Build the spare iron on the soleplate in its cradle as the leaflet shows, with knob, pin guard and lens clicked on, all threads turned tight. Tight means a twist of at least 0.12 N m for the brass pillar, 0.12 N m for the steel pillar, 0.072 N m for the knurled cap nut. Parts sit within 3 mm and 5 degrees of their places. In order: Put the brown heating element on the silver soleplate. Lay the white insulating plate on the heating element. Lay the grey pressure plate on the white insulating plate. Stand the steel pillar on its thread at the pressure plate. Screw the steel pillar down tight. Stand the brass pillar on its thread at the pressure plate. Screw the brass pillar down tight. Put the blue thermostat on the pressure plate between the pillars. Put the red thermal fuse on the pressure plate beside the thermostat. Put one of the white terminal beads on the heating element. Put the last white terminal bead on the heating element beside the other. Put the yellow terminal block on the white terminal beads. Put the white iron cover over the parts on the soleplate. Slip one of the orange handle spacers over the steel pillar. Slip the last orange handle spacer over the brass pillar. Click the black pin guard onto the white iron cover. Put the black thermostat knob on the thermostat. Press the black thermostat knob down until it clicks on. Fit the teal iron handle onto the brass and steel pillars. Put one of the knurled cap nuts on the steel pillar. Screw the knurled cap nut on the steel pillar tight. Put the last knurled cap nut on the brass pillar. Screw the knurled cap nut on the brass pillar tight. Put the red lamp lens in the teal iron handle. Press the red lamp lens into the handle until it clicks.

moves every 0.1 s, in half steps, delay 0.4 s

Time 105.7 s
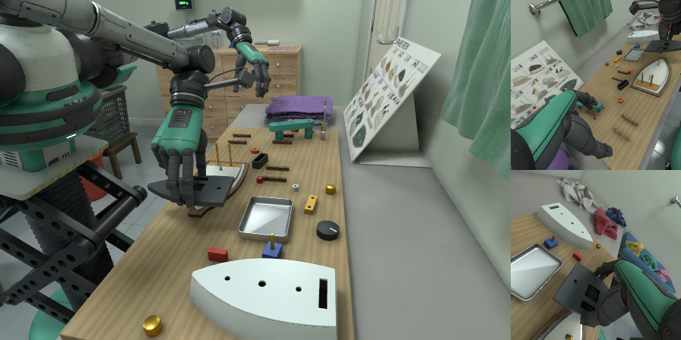C529 R468568363498600499488498401077t514501625i524594626m506591625r490543556l478542551e428490325 L492552467483597481426500568082t515502625i523405626m506405625r490460566l479461559e413519537

R503494530500454500500
R503494530500456498500
R503494530500456498500
R503492532500456500500
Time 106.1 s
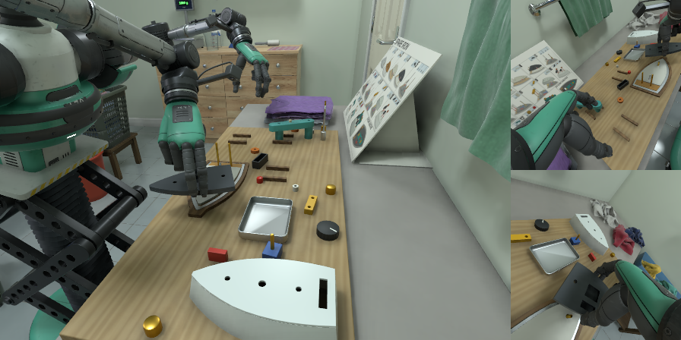C529 R469568370498600499521499402077t514501625i524594626m506591625r490543556l478542551e428488326 L492552466483597481426500568082t515502625i523405626m506405625r490460566l479461559e413519537

R505492532500456500500
R505494532500456500500
R504494534500456500500
R504494534500456500500
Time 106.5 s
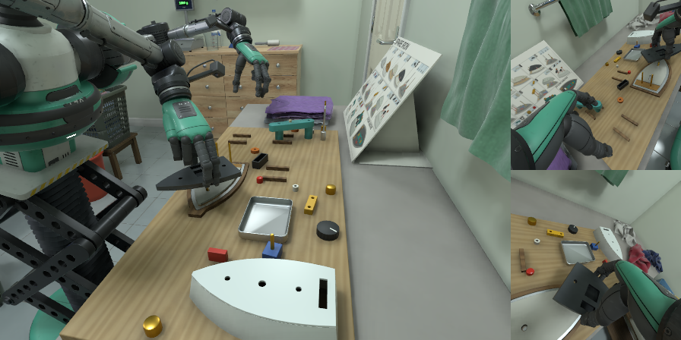C529 R470568376499600498552499415077t514501625i524594626m506591625r490543556l478542551e427487327 L492552466483597481426500568082t515502625i523405626m506405625r490460566l479461559e413519537

R504494534502456498500
R503496532502458498500
R502500528500462500500
R503506522500466500500
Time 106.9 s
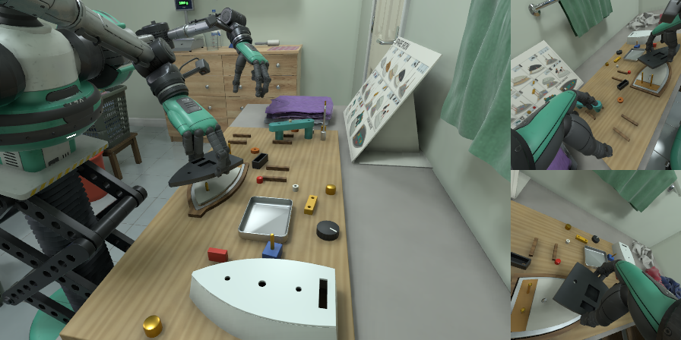C529 R471568383499600497575499433077t515501625i524594626m506591625r490543556l478542551e427486326 L492552466483597481426500568082t515502625i523405626m506405625r490460566l479461559e413519537

R502510516500472500500
R501514512502478500500
R499514506502484500500
R498514502500490500500
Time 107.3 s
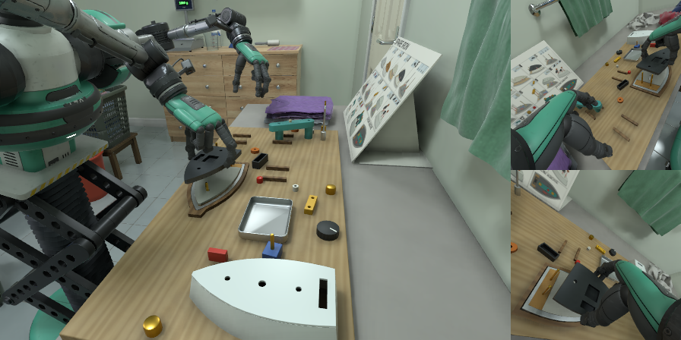C529 R472568390500600497592499460077t515501625i524594626m506591625r490543556l478542551e426487325 L492552466483597481426500568082t515502625i523405626m506405625r490460566l479461559e413519537

Rt502544493
hold
R500494500
hold
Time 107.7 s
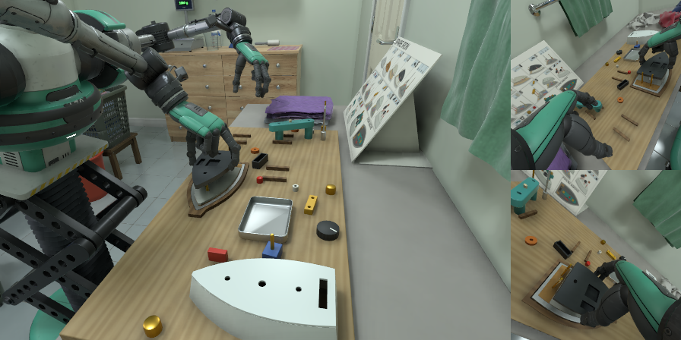C529 R472573392500600497597500477077t515501625i524594626m506591625r490543556l478542551e427489323 L492552467483597481426500567082t515502625i523405626m506405625r490460566l479461559e413519537

hold
R498498498
R497500497500500498500
R497500497
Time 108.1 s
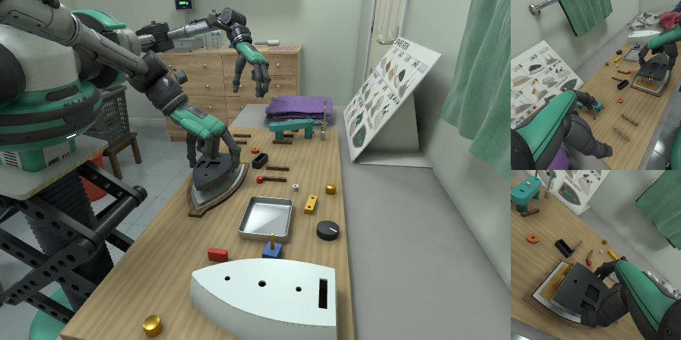C529 R472573392500600497598500478077t514501625i524594626m506592625r490543556l478542551e427490323 L492552467483597481426500567082t515502625i523405626m506405625r490460566l479461559e413519537

R498500498
R498500498
R500500500
R500502500
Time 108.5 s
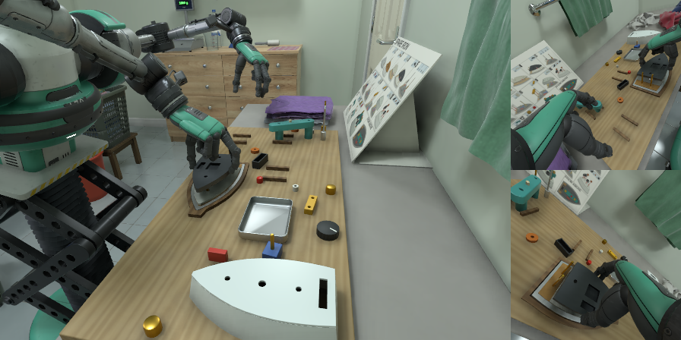C529 R472574392500600497598499478077t514501625i524594626m506592625r490543556l478542551e427490323 L492552467483597481426500567082t515502625i523405626m506405625r490460566l479461559e413519537

R498502500
R498502500
R498500500
R500498500
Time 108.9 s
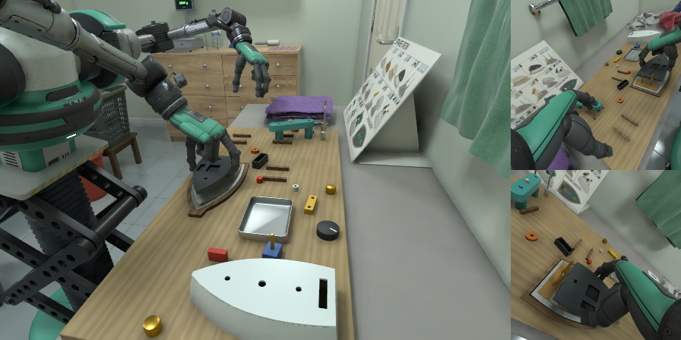C529 R472575392501600497598499478077t514501625i524594626m506592625r490543556l478542551e427490323 L492552467483597481426500568082t515502625i523405626m506405625r490460566l479461559e413519537

hold
hold
hold
hold
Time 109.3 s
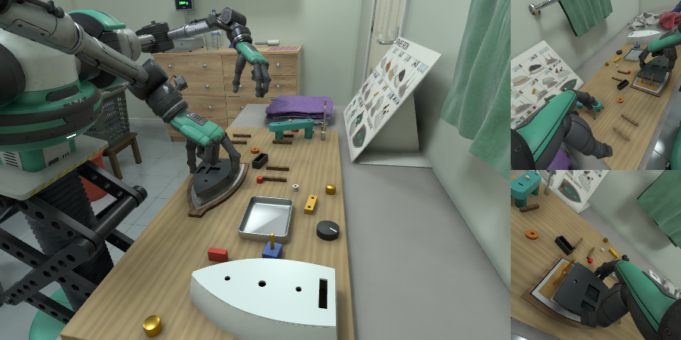C529 R472577392500600497598499478077t514501625i524594626m506592625r490543556l478542551e428491323 L492552467483597481426500568082t515502625i523405626m506405625r490460566l479461559e413519537

R498494500
hold
R498492500
hold
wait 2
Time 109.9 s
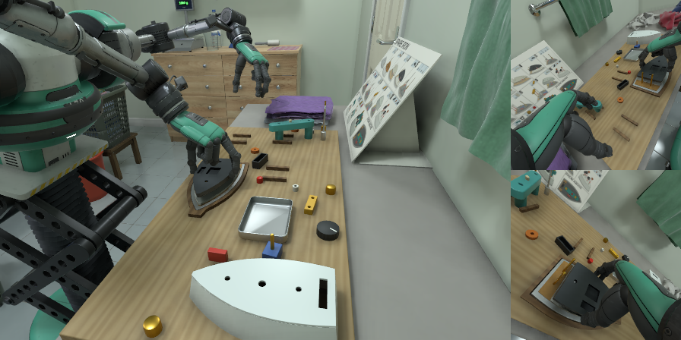C529 R472577392500600497598499478077t514501625i524594626m506592625r490543556l478542551e428491323 L492552467483597481426500568082t515502625i523405626m506405625r490460566l479461559e413519537

R498504500
R498510500
R498512500
R500508500
R498504500
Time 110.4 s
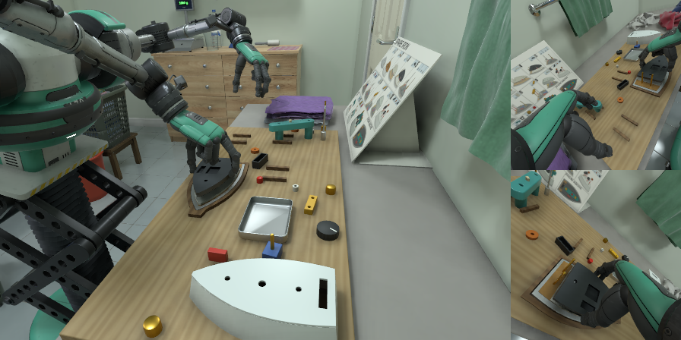C529 R472576392501600497598499478077t514501625i524594626m506592625r490543556l478542551e428491323 L492552467483597481426500568082t515502625i523405626m506405625r490460566l479461559e413519537

hold
hold
hold
hold
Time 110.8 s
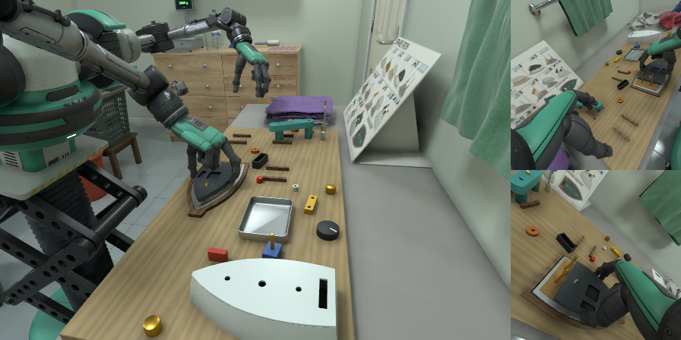C529 R472580392501600497598499478077t514501625i524594626m506592625r490543556l478542551e429492324 L492552467483597481426500567082t515502625i523405626m506405625r490460566l479461559e413519537

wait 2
Li500499500m500502500
Lt500503500i498497500m499516496
Lt500506499i495493499m498536483
Lt500509498i493492498m499546461
Lt500508498i494493498m501535456
Lm502516467
Lm501504485
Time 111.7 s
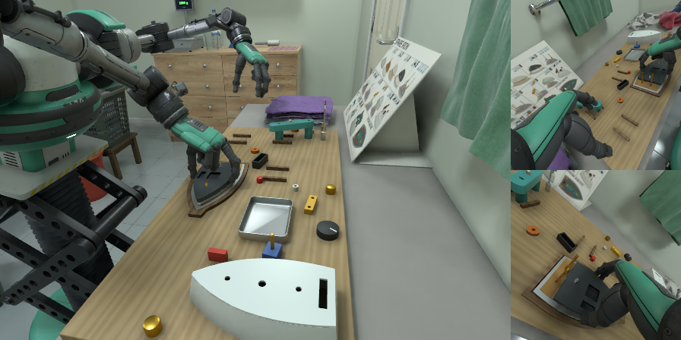C529 R472580392500600497598499478077t514501625i524594626m506592625r490543556l478542551e429493324 L492552467483597481426500567081t515502625i523403626m506409625r490460566l479461559e413519537

Lm500501495
hold
R500500500t501540495i498480500m500479497 Lt500496502i499506502m500500499
R500498500t500518500i499491501m500490499 L511500495502496500500t500487502i499512502
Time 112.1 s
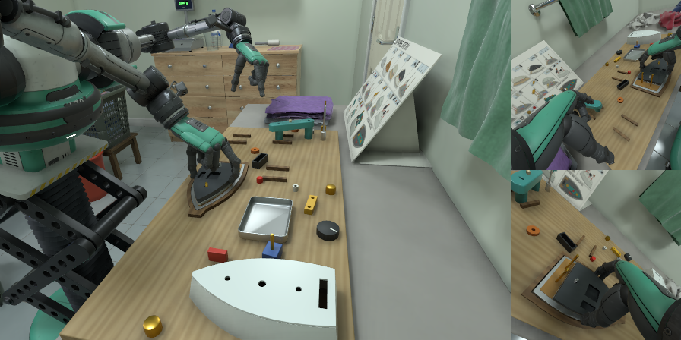C529 R472580392500600497598499478077t514501625i524594626m506592625r490543556l478542551e429493324 L492552467483597481426500567072t515512623i516394624m506456579r490460566l479461559e413519537

Rt501500500i500501500m500500501 L529502491502490498500t500484501i499516500
R500496500t500499500m500501500 L548506485503480495500t500488500i500512497
R500494500t500499500i500502500m500502500 L561508480507472494500t500493500i500510490
R498494498t500499500i500502500m500502499 L574508475511464493500i501511484
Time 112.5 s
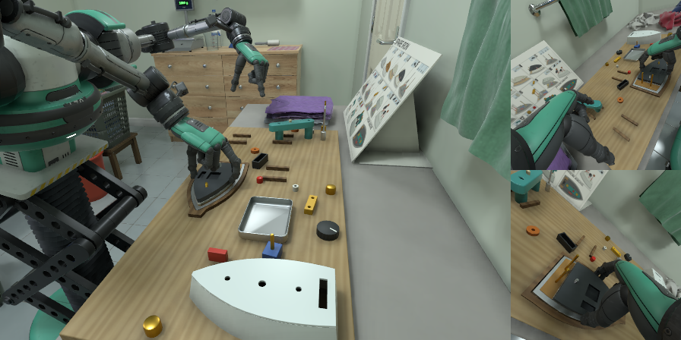C529 R472580392501600497598499478077t514501624i523594626m506592625r490543556l478542551e429493324 L492552467483597481426500567070t515511623i515397624m506457574r490460566l479461559e413519537

R498494498t500498500i500504500m500504500 L588510472513456493500i501511486
R500484498502500502500t501493500i500508499m500509500r500499502l500500503 L595512468513450493500t501496494i502510491
R500468498i500506500r500498506l500499503 L599512466515448495500t501490487i501510498
R494458481508500500500r500499504l501498506 L597512466515448495500t501489483i502510500e588490435
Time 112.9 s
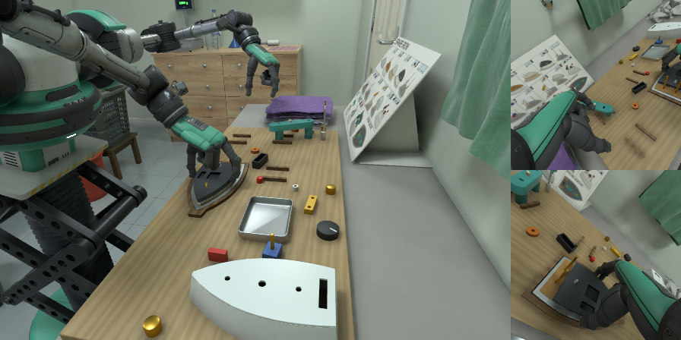C529 R472579392501600497598499478082t514498624i524595626m506593626r490543556l478542551e429493324 L502553464488597481418500557046t515496626i515413622m506457574r490460566l479461559e420518535

R486454458513502501500r500499503l500499504 L595512468515452495500t500490486i501510500
R478460431519502502500r500500502l500500503 L584508471514458497500t501491493i501505500
R474470412523502503500l500500502 L572508474512466499500t501491498i500504500
R471474400525502503500r500500502 L557506481510474498500t501489500i500502500
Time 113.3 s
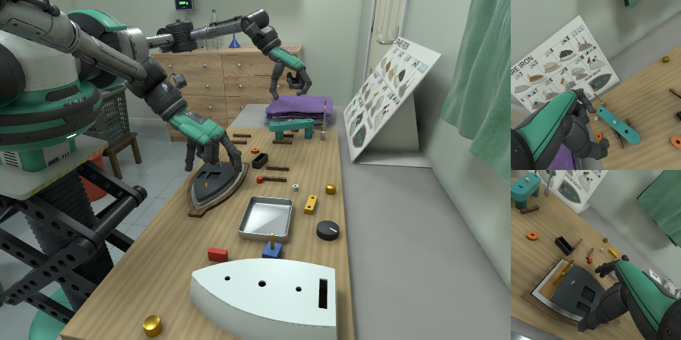C529 R472574391500600499598499478096t515491624i524604625m507602626r490541560l478541554e427491322 L525556457497599489402499522031t516488617i517429608m506457574r490460566l479461559e437518526

R469474398528502504500r500500502 L542504486506482499500t501491500
R467474399528502504500r500500502l500500501 L523502495504490499500t500498499i501504498
R467476399528502504500r500500502 L508500498t500504500i500501500
R467476399529502502500 Lt500499500
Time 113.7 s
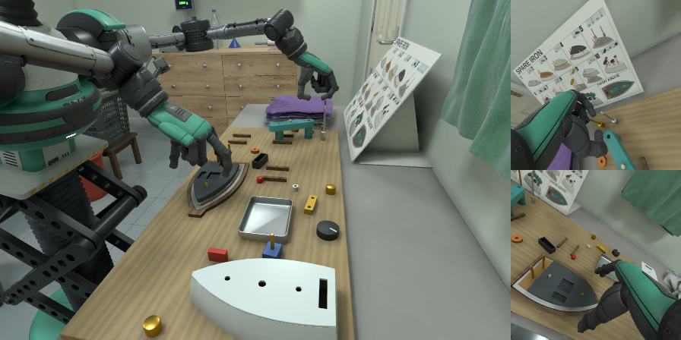C529 R467567376499599514597504477096t515491624i524602626m507603625r490541562l478540558e411492304 L542558451500600498400499494016t517477607i518436608m506457574r490460566l479461559e453517510

R467476397529502502500r500499501l501499501
R469476398527502502500r500499501 Li500499500
R470476402523500503500e418568516 Lt501495497i501505497m500500499
R473480416521500503500e444556517 Lt500498500i500499500m500499500
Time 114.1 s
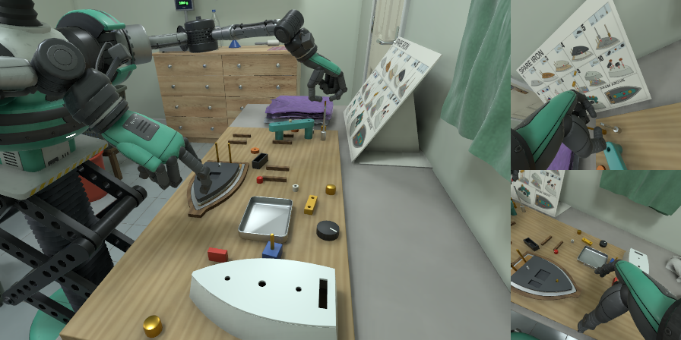C529 R461561356497594534597512477096t515491624i524602626m507603625r490541565l478540559e379507287 L546559450500600500401500487011t517474606i518439607m506457574r490460566l479461559e457517504

R478484429517500502500 Lt500499500i500499500m500500501
R481488445511500502500 Lm500500501
R485490460509500502500
R493492477
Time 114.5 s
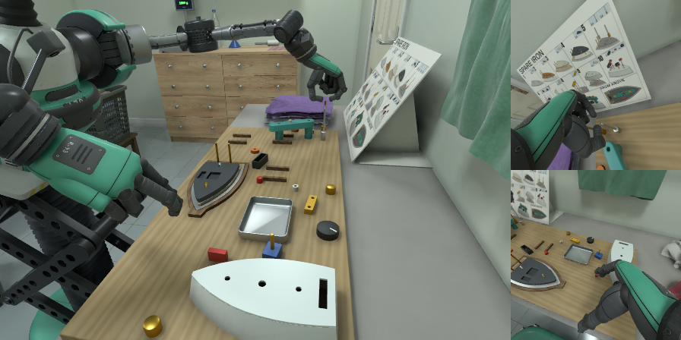C529 R454555335496585552596517479096t515491624i523602626m507603625r490540566l479539560e354524287 L546559450500600500401500487005t518469605i518440607m506457574r490460566l479461559e457517504

R498496490
hold
R500500500
hold
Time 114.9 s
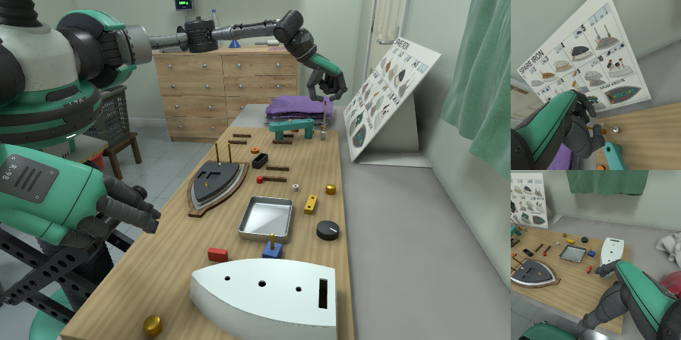C529 R451553325495580560596520480096t515491624i523602626m507603625r490540566l479539560e347531290 L546559450500600500401500487006t517468606i518438607m506456575r490460566l479461559e457517504

hold
hold
R500500500
hold
R500500500
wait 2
R500500500 L500518500e498500502
L500534500e498504502
L500536502
L498528502
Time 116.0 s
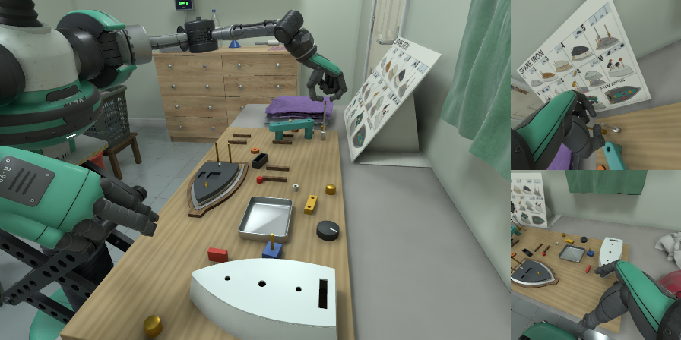C529 R451553324495580559596520481096t515491624i524602626m507603625r490540566l479539560e347531290 L546559450500600500401500487006t517468606i518438607m506456575r490460566l479461559e457517504

L498516500
hold
L500498500
hold
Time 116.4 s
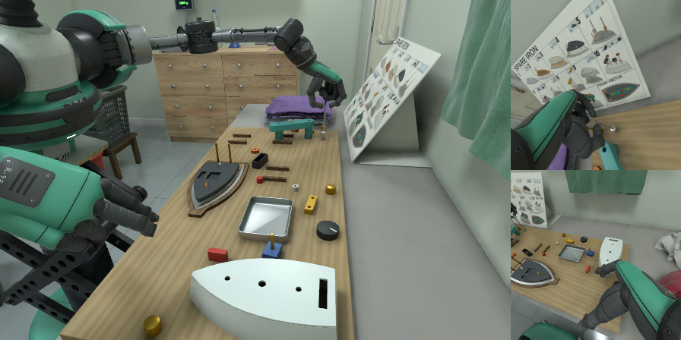C529 R451553324495580559596520481096t515491624i523602626m507603625r490540566l479539560e347531290 L546564450500600500401500487006t517468606i518438607m506456575r490460566l479461559e457518504

Lt500497500i500502500
Lt500495500i500505500
hold
Li500505500
Li501505500
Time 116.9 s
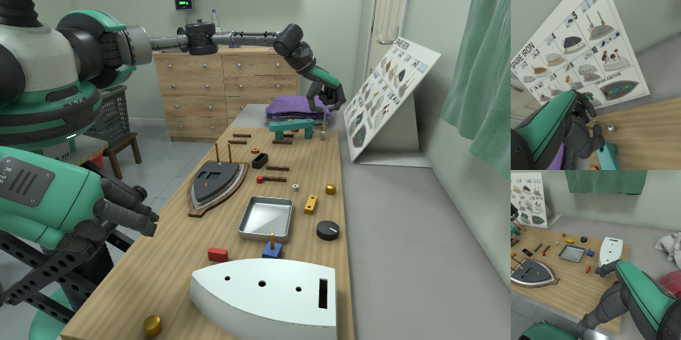C529 R451553324495580559596520481096t515491624i523602626m507603625r490540566l479539560e347531290 L546566450500600500401500487006t517468606i518438607m506456575r490460566l479461559e457519504

Lt500499500i501505500
Lt500499500i501505500
Lt500501500i500502500
Lt501495497i501505497m500500498r500500499l500500499
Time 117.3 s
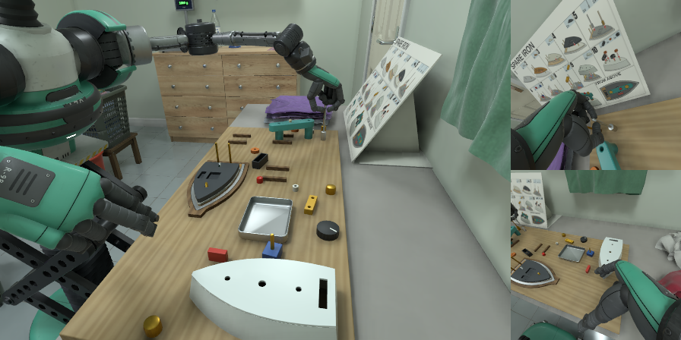C529 R451553324495580559596520481096t515491624i524602626m507603625r490540566l479539560e347531290 L546566450500600500401500487000t517464606i518443608m506457574r490460566l479461559e457519504

Lt502489493i502510493m500500497r500500497l500500497
Lt502484490i503514490m500500497
L500496500m500500497r500500497
L500488500t502483490i503515490m500500497r500500497l501499498
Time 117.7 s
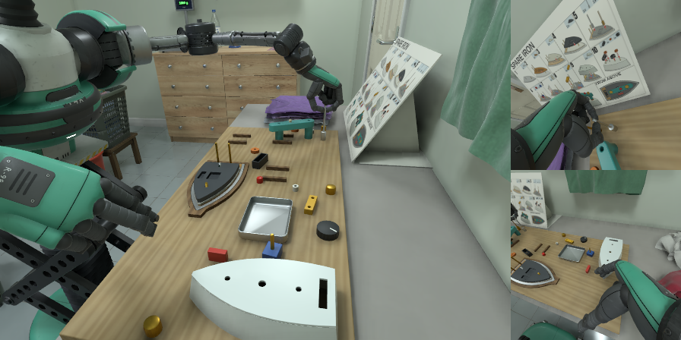C529 R451553324495580559596520481096t515491624i523602626m507603625r490540566l479539560e347531290 L546566450500600500401500487000t517464607i519447608m506457574r490460566l479461559e457519504

L500472500m500500497l501499498
L498458498500498500500i504516489m500500497r500500497l501499498
L488444494500490500500t503482489i504517488m500500497r500500497l500500498
L476438485500478500500i504517487m500500497l500500498
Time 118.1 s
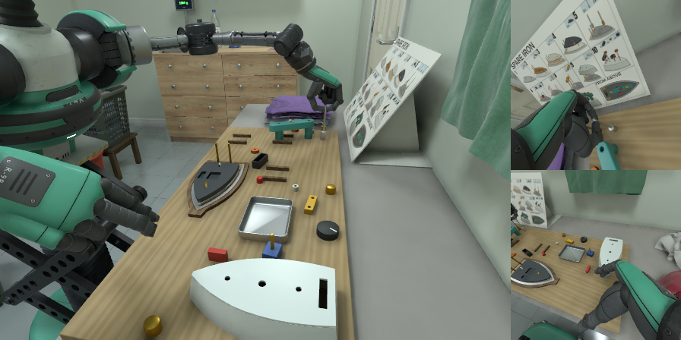C529 R451553324495580559596520481096t515491624i523602626m507603625r490540566l479539560e347531290 L546566450500600500401500487000t517462605i519448607m506456571r490460562l479461556e457519504

L452448468500468500500t503482488m500500497r500499497l500500498
L427466451500462500500m500500497l500499498e507478484
L414480444500458500500e511478475
L409488442500456502500
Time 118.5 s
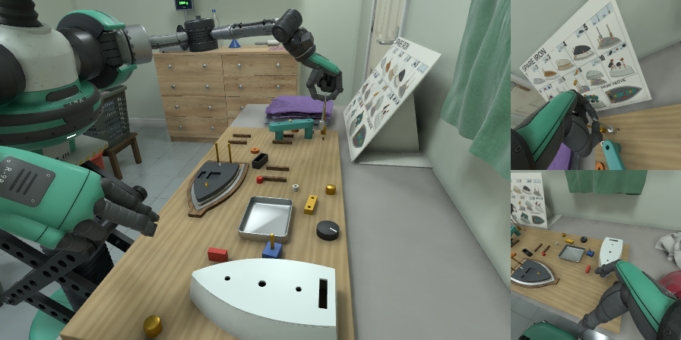C529 R451553324495580559596520481096t515491624i523602626m507603625r490540566l479539560e347531290 L545556449500600500402500482000t517462606i519448608m507456567r490460559l479460554e457516504

L409490440500454502500m500499499r499499499l500499499
L408492439500452502500e522476442
L408490439500450502500e518458434
L408490439502450502500e511446432
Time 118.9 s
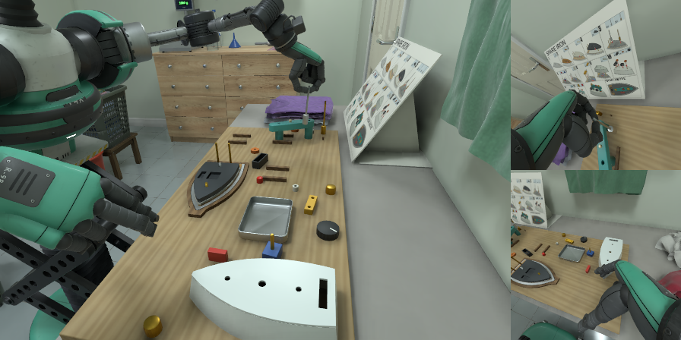C529 R451553324495580560596520481096t515491624i523602626m507603625r490540566l479539560e347531290 L529550439501600500411501455000t517462606i519447608m507456564r490459557l478459552e459512501

L408490439500450502500e504432425
Re500496500 L407490441501450504500e493424422
L407488443501452504500e486428421
L409492442500454502500e482438418
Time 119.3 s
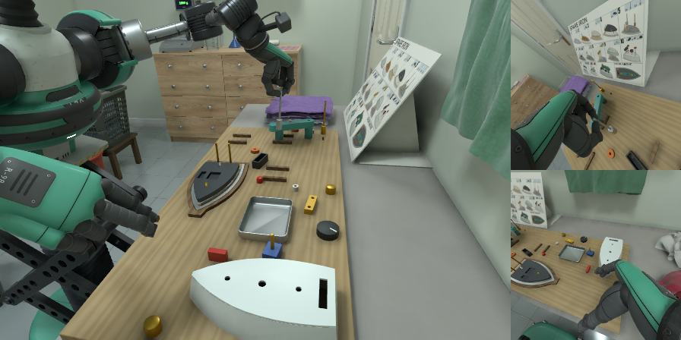C529 R451553324495580559596520481096t515491624i523602626m507603625r490540566l479539560e347531290 L513548428502600500429501430000t517462606i519448608m507455563r490458556l478458551e462506490

L411498442500456502500e476444421
L418510447498458502500e470448423
L440530460498466502500e474462438
L462548476498474502500e483482451
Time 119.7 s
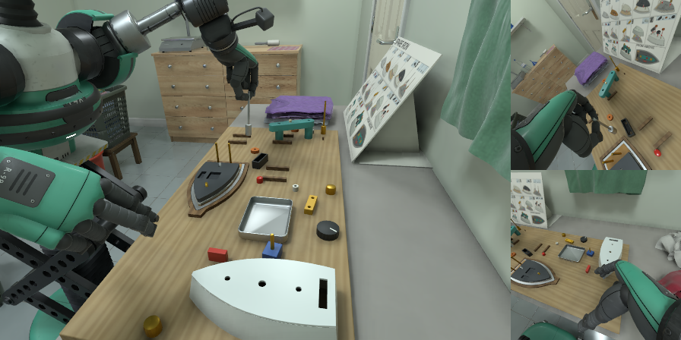C529 R451553324495580559596520481096t515491624i523602626m507603625r490540566l479539560e347530289 L491546414501600501462501407000t517462606i519448608m507455563r490458556l478458551e462492474

L481550488498482502500e486488464
L495540495498490502500e488490474
L500518500e493492485
L498504500500498500500e497496495
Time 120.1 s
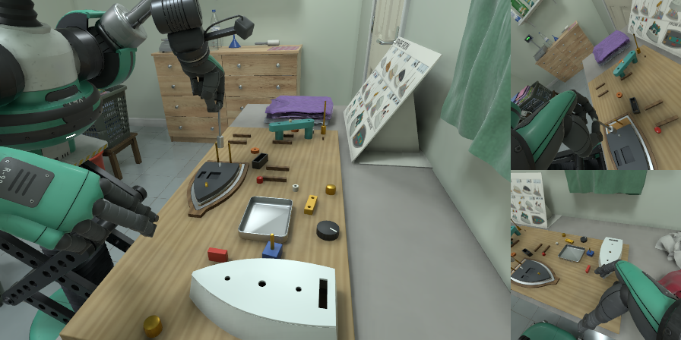C529 R451553324495580560596520481096t515491624i523602626m507603625r490540566l479539560e347530289 L477548405501600501487501401000t517462606i519448608m507455563r490458556l478458551e456481459

Le500500498
L500500500
hold
L500500500502500498500
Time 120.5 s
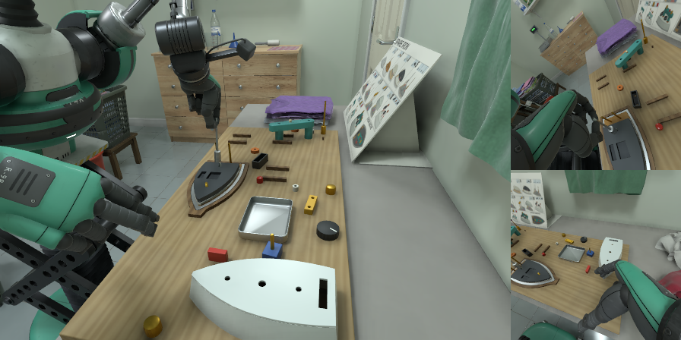C529 R451553324495580560596520481096t515491624i523602626m507603625r490540566l479539560e347530290 L474557404500600501496501400000t517462606i519448608m507455563r490458556l478458551e454479453

L498502500505500493500
L498504500506500492500e489492480
L498504498506500492500e482486475
L500502500
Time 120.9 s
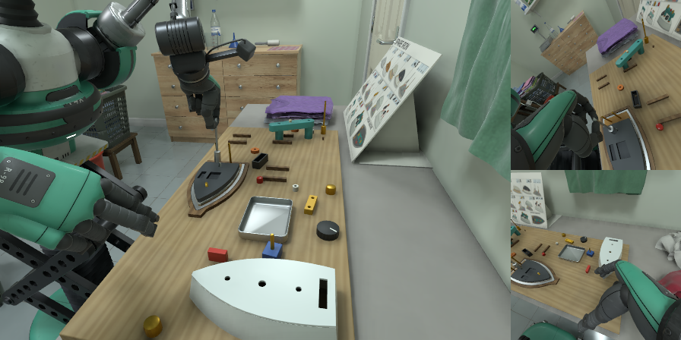C529 R451553324495580559596520481096t515491624i523602626m507603625r490540566l479539560e347530290 L474557403500600501496501400000t517462606i519448608m507455563r490458556l478458551e454479453

L500502500502500498500
L500502502
L500506502
L500506500e497498495
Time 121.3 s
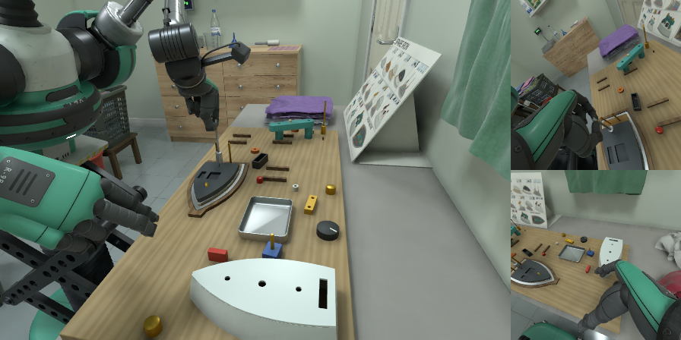C529 R451553324495580559596520481096t515491624i523602626m507603625r490540566l479539560e347530289 L474558403506600505496505400000t517462606i519448608m507455563r490458556l478458551e451477449

L500506500e496496493
Re498502500 L498504500
L500504500
L500504500
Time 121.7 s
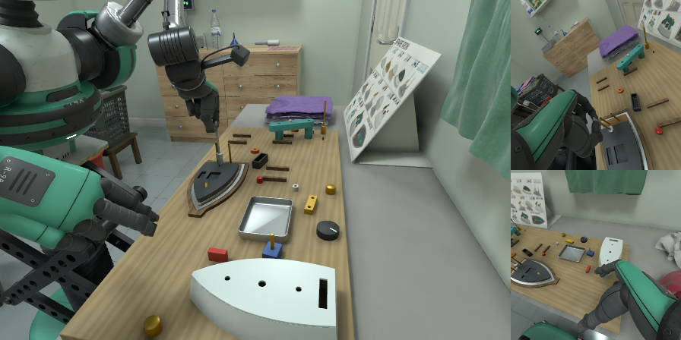C529 R451553324495580559596520481096t515491624i523602626m507603625r490540566l479539560e347531290 L474559404506600505497506400000t517462606i519448608m507455563r490458556l478458551e451477448

hold
hold
L500504502500526500500
L501504504500556500500
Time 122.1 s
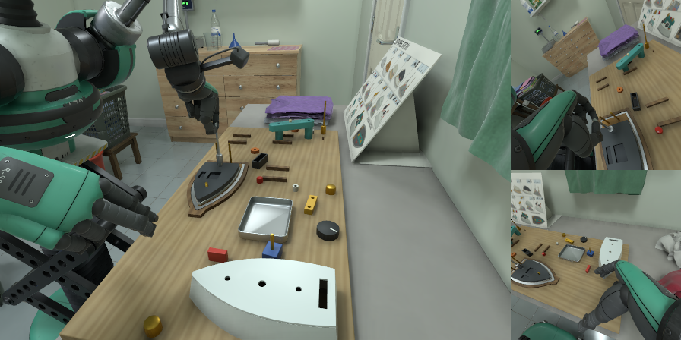C529 R451553324495580560596520481096t515491624i524602626m507603625r490540566l479539560e347531290 L474559404507600506497506400000t517462606i519447608m507455563r490458556l478458551e451477447

L503504505500586502500
L505504505500606502500e515500575
L507504503500616500500e524514597
L507504503498616500500t503483489r500499500
L508504500498616500500e496504612
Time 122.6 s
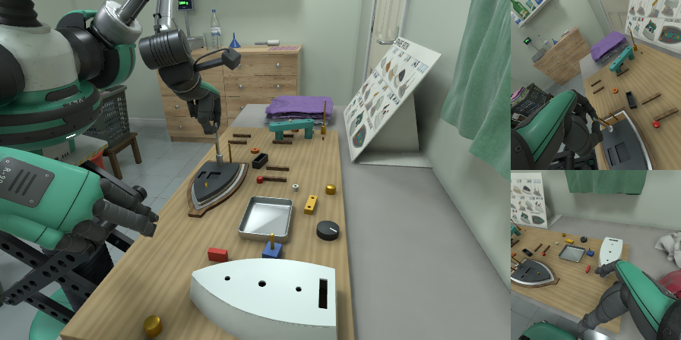C529 R451553324495580560596520481096t515491624i523602626m507603625r490540566l479539560e347531290 L474560404508600504478506403000t518462606i519447608m507455563r490458556l478458551e450475450

L507504496500618500500e488510620
L505502495500618500500e485528624
L505502495500616500500
L505502493500604500500e483544596
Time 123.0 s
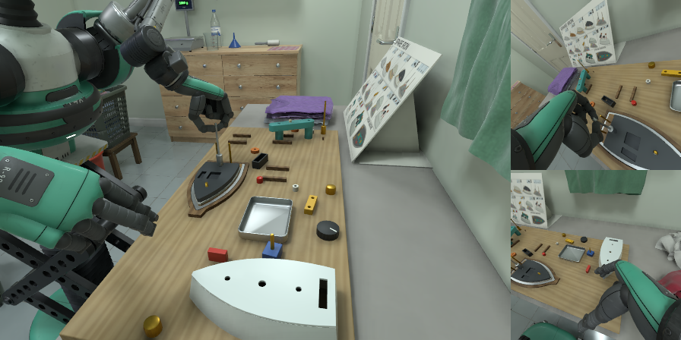C529 R451553324495580559596520481096t515491624i524602626m507603625r490540566l479539560e347531290 L475560404507600497414505449000t518462606i519448608m507455563r490458556l478458551e453475469

L503502493500590498500
L501502494500582500500e488526546
L501502494498574500500
L501502494498570500500e510546524
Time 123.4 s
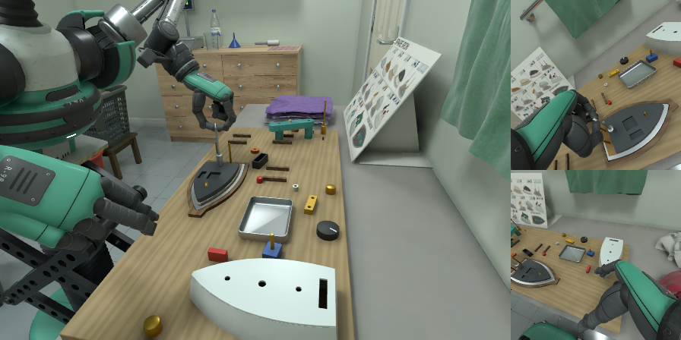C529 R451553324495580559596520481096t515491624i524602626m507603625r490540566l479539560e347531290 L476560404502600493405504532000t518462606i519448608m507455563r490457556l478458551e449480495

L499502494498570500500e523576521
L499502494500574500500e534598513
L499504494500582500500e538604496
L499504494500588502500e541590472
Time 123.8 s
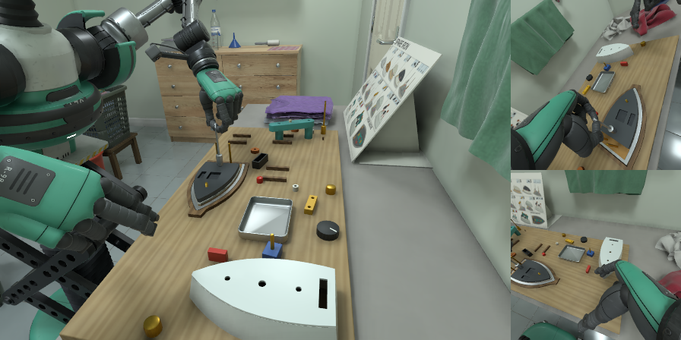C529 R451553324495580559596520480096t515491624i523602626m507603625r490540566l479539560e347531290 L477560403498600493441504581000t518462606i519448608m507455563r490457556l478458551e447487506

L497504495500600502500
L495504495498610502500
L493504497498616502500e546524404
L493504497498618502500
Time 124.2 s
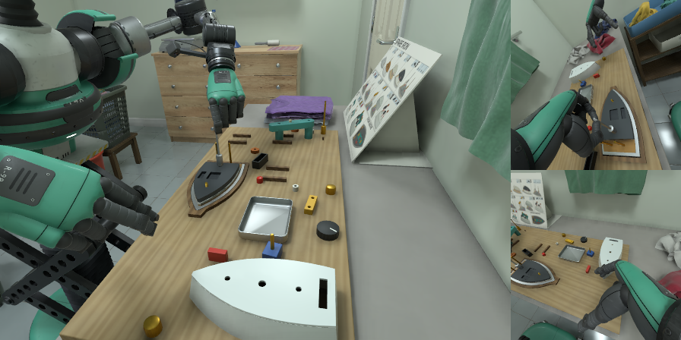C529 R451553324495580559596520480096t515491624i524602626m507603625r490540566l479539560e347531290 L477560402495600496492504600000t518462606i519448608m507455563r490457556l478458551e453505508

L492504500500618502500e532504384
L492504502500618500500e521492385
L493504504500618500500e511488393
L493504504500618500500e501470403
